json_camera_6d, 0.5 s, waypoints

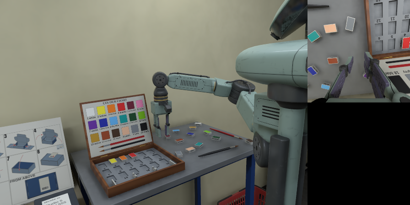R 41 138 997, 6 98 19, -93 12 -35, 30. Base. Camera 422, -6 -98 -20
{"arm": {"position": [0.041, 0.138, 0.997], "rotation": [0.370, 0.158, -0.915, -0.927, 0.124, -0.354], "gripper": 0.030}, "base": [0.000, 0.000, 0.000]}

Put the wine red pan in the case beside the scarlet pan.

{"arm": {"position": [0.072, 0.130, 1.132], "rotation": [0.161, 0.189, -0.969, -0.985, 0.085, -0.148], "gripper": 0.030}, "base": [0.000, 0.000, 0.000]}
